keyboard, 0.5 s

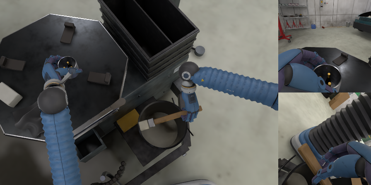R 235 1040 283, -12 98 -12, 31 -8 -95, 23, tips 14 26 145, 22 64 142, 5 63 143, -11 60 138. L -264 790 400, 34 72 61, 85 5 -53, 70, tips 15 0 146, 23 -84 143, 6 -86 143, -11 -84 137. Camera 1405, 1 94 34, 100 -1 0

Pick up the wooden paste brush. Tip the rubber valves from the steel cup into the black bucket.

R> d35 r37 w5 k6 e14 l13 x15 thumb 2 0 0 middle -1 -1 -1 ring 0 -1 0 L> d140 f1 s54 k3 e16 j11 x15
